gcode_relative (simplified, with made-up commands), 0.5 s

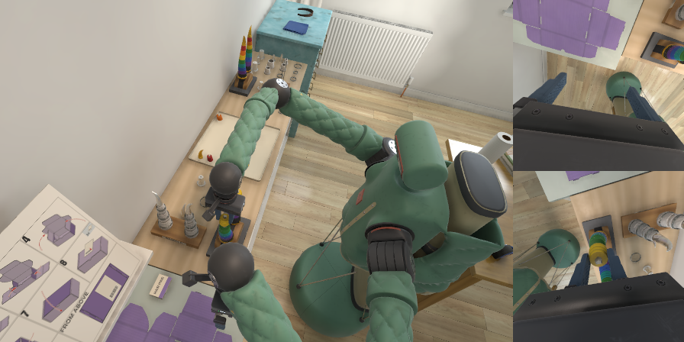R 632 265 267, 0 0 -100, 100 -5 0, 32. L 544 524 348, 0 0 -100, 0 -100 0, 110. Base. Camera 502 732 1102, 7 -63 -77, -97 -23 10

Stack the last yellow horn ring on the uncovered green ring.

T1 G91 G1 X-1.1 Y0.1 Z-11.8 A0.0 B0.0 C0.0 S21.9
